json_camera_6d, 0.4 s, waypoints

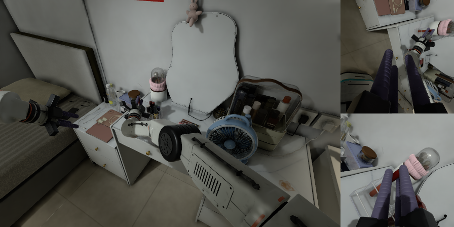R -192 -84 989, 0 -66 75, -6 -75 -66, 19. L -394 34 656, 25 22 94, 35 -93 12, 32. Camera 679, 0 -76 -65
{"right": {"position": [-0.192, -0.084, 0.989], "rotation": [-0.998, 0.048, 0.038, -0.061, -0.751, -0.658], "gripper": 0.019}, "left": {"position": [-0.394, 0.034, 0.656], "rotation": [-0.901, -0.301, 0.312, 0.351, -0.929, 0.117], "gripper": 0.032}}

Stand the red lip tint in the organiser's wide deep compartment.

{"right": {"position": [-0.192, -0.083, 0.990], "rotation": [-0.998, 0.050, 0.038, -0.063, -0.755, -0.652], "gripper": 0.036}, "left": {"position": [-0.394, 0.034, 0.657], "rotation": [-0.901, -0.300, 0.312, 0.350, -0.929, 0.117], "gripper": 0.032}}
